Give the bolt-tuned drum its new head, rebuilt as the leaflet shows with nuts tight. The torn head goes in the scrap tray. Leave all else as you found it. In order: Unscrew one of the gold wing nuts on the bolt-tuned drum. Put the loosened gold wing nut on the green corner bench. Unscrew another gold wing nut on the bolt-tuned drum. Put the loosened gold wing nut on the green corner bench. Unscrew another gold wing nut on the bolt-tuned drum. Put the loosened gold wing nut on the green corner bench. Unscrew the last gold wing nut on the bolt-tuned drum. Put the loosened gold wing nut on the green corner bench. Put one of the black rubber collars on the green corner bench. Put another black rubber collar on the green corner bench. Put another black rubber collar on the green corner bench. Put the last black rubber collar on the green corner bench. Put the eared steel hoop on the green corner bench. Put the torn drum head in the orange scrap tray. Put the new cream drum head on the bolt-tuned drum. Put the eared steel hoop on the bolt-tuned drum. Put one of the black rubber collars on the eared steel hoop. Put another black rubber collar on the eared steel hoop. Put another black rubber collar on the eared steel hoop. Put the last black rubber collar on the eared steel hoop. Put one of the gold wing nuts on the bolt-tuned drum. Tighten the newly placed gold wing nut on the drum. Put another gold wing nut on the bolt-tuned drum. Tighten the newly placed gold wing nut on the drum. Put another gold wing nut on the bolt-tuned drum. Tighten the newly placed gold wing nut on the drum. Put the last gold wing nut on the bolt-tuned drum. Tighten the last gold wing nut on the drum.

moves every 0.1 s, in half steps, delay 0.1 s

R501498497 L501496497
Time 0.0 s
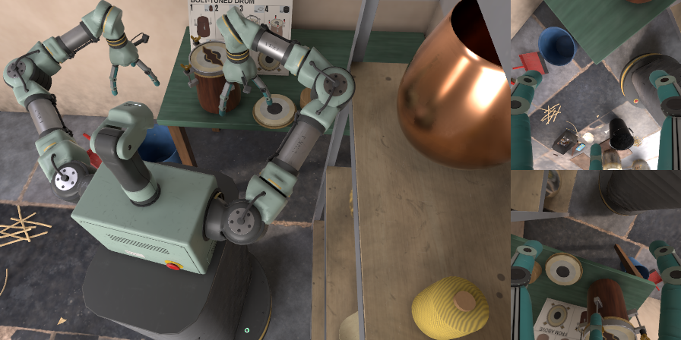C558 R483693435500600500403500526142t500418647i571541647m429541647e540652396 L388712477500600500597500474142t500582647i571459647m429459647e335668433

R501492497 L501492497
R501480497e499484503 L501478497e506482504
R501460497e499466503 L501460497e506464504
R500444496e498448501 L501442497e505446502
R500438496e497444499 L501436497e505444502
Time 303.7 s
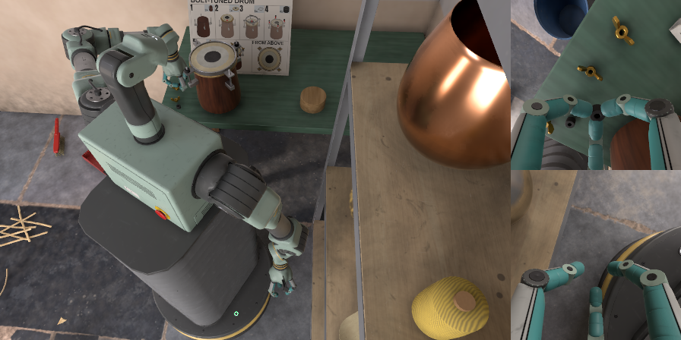C558 R511876336501591458406515530036t500474646i522513647m478513647e517754346 L413753513500600500546500589013t500516632i512493631m488493632e352677481

L503362497500496500500m504503497
L510362492i496503497e503440501
L517362487498496501500
L533368479
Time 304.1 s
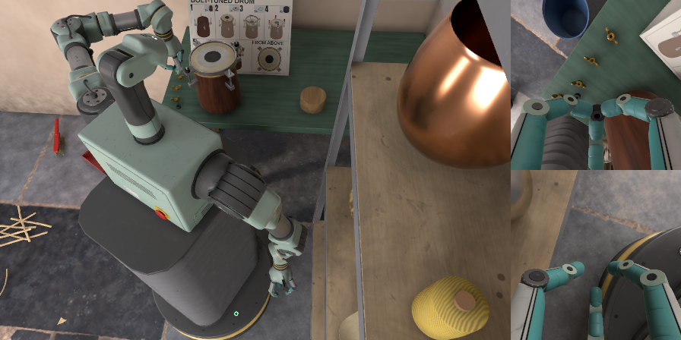C558 R512876336501591458406515530036t500474646i522513647m478513647e517754346 L415729512501600500544500590013t500516632i512494631m488493632e351667481

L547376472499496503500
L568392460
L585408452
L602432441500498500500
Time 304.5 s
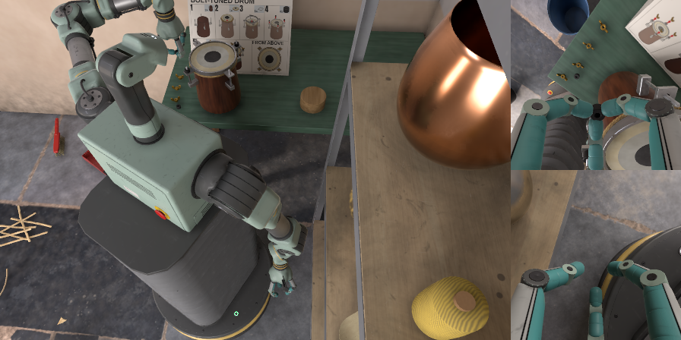C558 R511876336501591458406515530036t500474646i522513647m478513647e517754346 L425709507500600500543500591013t500516632i511494631m488493632e359659485

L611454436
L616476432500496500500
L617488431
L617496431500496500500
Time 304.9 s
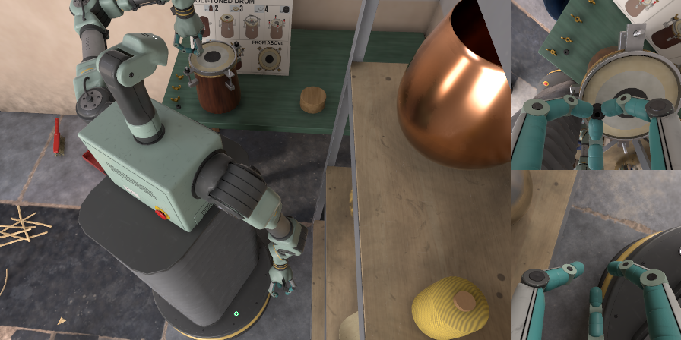C558 R512876336501591458406515530036t500474646i522513647m478513647e517754346 L445704496499600500541500591011t500516631i511494630m489494631e376655490

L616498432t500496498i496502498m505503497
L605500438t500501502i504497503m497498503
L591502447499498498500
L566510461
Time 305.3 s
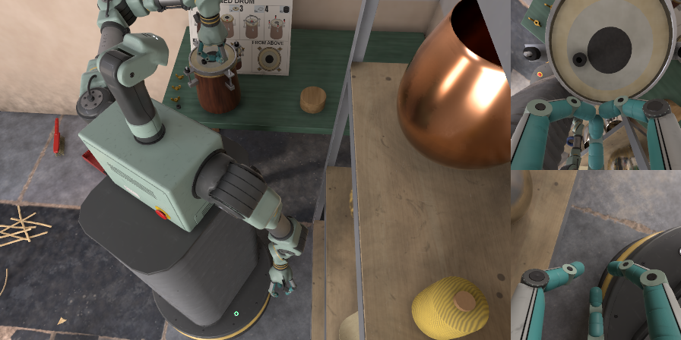C558 R512876336501591458406515530036t500474646i522513647m478513647e517754346 L464704485499600500540500592009t500514632i511494631m490494631e395655492

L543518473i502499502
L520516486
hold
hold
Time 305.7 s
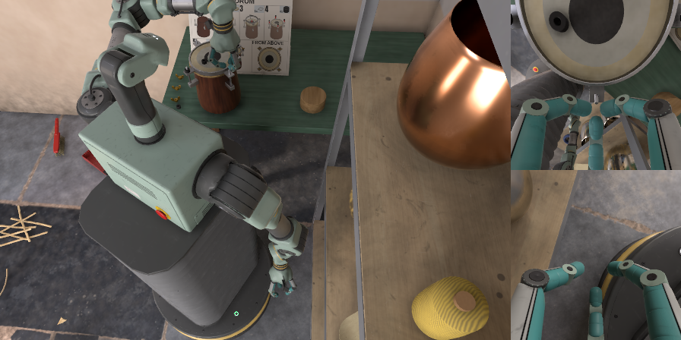C558 R512876336501591458406515530036t500474646i522513647m478513647e517754346 L470707482500600500539500592013t500515632i513493633m488493633e401657492

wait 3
L497498499
hold
hold
L488482502t500508500i507496500m492495500
L476468511t500510501i509495500m491494500
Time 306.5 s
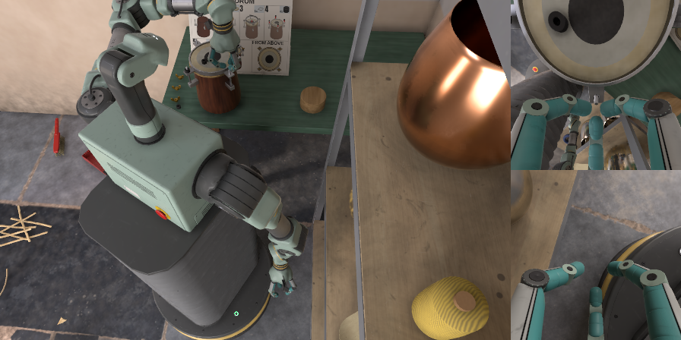C558 R512876336501591458406515530036t500474646i522513647m478513647e517754346 L469706482500600500539501592015t500516632i514492633m487493633e400657492

L452462526t500509500i508495500m492495500
L431470538
L414486549
L410500552
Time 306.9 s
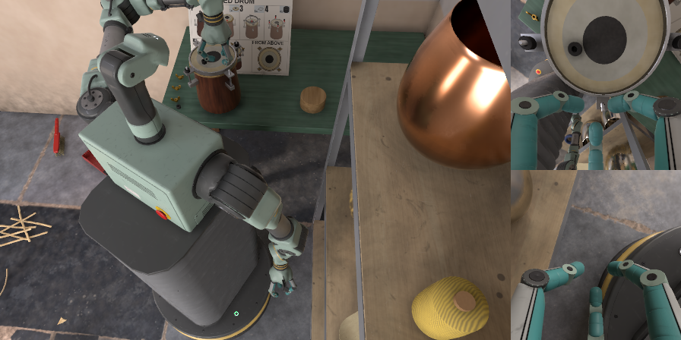C558 R512876336501591458406515530036t500474646i522513647m478513647e517754346 L459701488500600500539500592033t500525632i521488633m479488633e390654491

L421516546
L438528535501500502500
L461534521
L478534510
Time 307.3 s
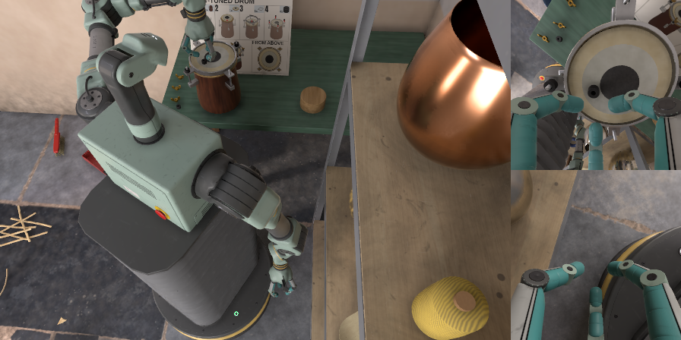C558 R512876336501591458406515530036t500474646i522513647m478513647e517754346 L447706496500600500539501592034t500525632i522488633m479488633e378656490

L492522503
hold
hold
hold
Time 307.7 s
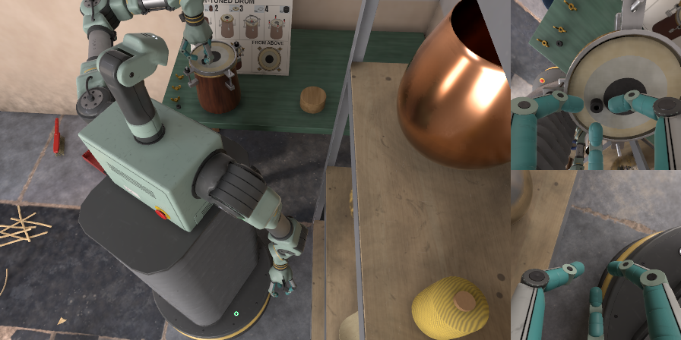C558 R512876336501591458406515530036t500474646i522513647m478513647e517754346 L446709496499600500539500592034t500525632i522488633m479488633e377658490

hold
hold
hold
L500496496
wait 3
L501506497t500495500i496502500m504502500
L501516497t500494500i491505500m504503500
L500524496i495503500m504503500
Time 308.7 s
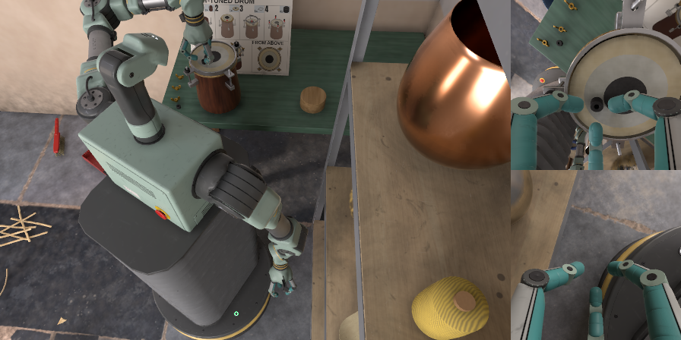C558 R512876336501591458406515530036t500474646i522513647m478513647e517754346 L447709496499600500539500592030t500523632i520488633m480488633e377658490

L499524496t500496500i495503499m505503500
L499516498i497502499m505502500
Lt500497500m504502500
Lt500496500i498501500
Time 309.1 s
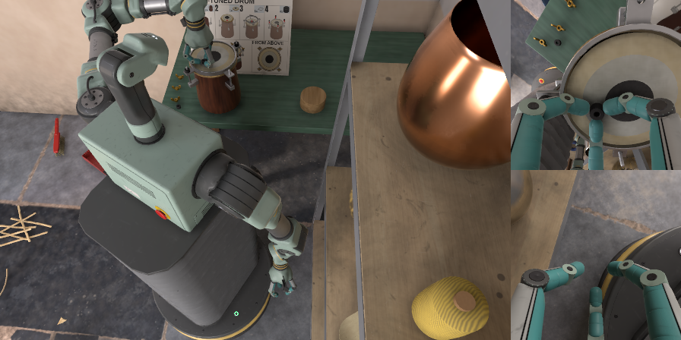C558 R512876336501591458406515530036t500474646i522513647m478513647e517754346 L447713496499600500539501592018t500518633i514492632m486492633e377661490

Lt500499499i498501499m503502498
L499490498t500498498i495503497m505503496
L499482498t500497497i494504495m506504495
L499474498i495503497m505503497
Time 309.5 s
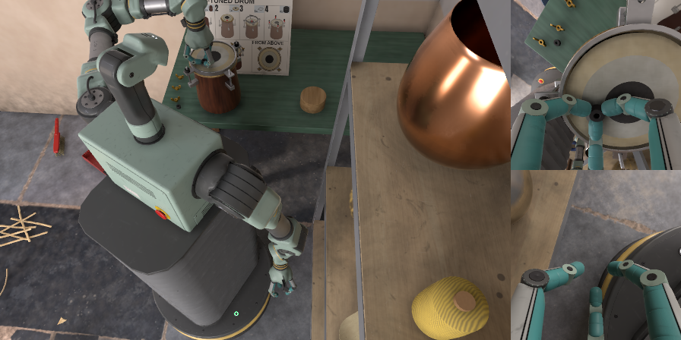C558 R512876336501591458406515530036t500474646i522513647m478513647e517754346 L447713496499600500539500592013t500516632i512493632m488493632e377660490

L500472496t500496498i495503497
L500478496i495503498m505503498
hold
L499494498
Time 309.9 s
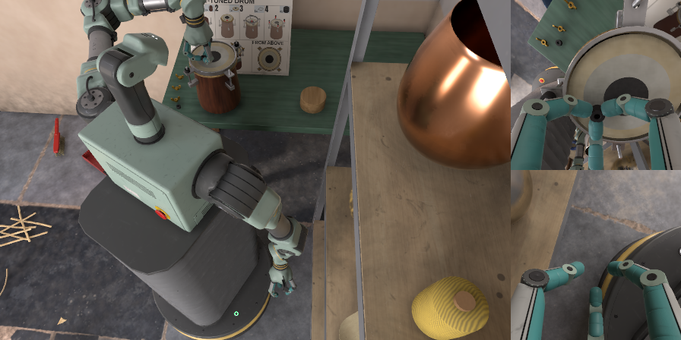C558 R512876336501591458406515530036t500474646i522513647m478513647e517754346 L447709496499600500539500592013t500516632i512493632m488493632e377658490

hold
hold
L506480493
L519464487
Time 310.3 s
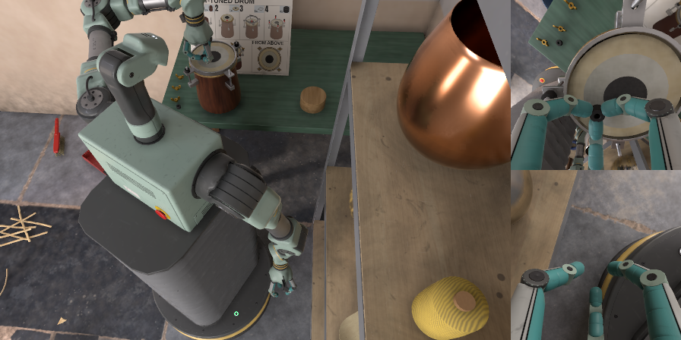C558 R512876336501591458406515530036t500474646i522513647m478513647e517754346 L447709496499600500539501592012t500516632i511494632m488493632e378658490

L543454471
L565458457
L582470446499498498500
L588482444
